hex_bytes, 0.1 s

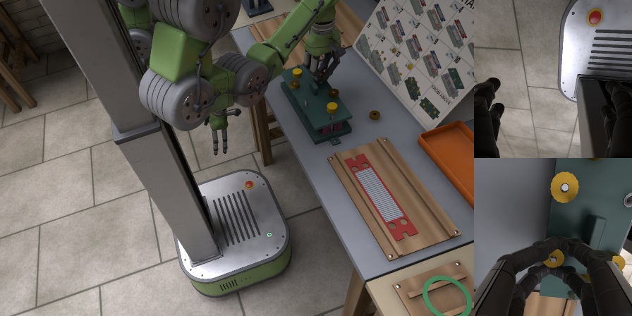R 133 719 831, 0 100 0, -90 0 -45, 0, tips 20 1 143, 18 8 147, -18 1 144, -18 -6 147. L -251 1076 953, -27 96 4, 28 12 -95, 126, tips 18 74 147, 18 -74 147, -18 -74 147, -18 74 147. Base. Camera 1601, -12 78 61, 99 15 0

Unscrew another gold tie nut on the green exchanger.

80080080080080253CFFF800800800800800800800800800800800800800800800800800800000800800800800800800800800800800800800800800800
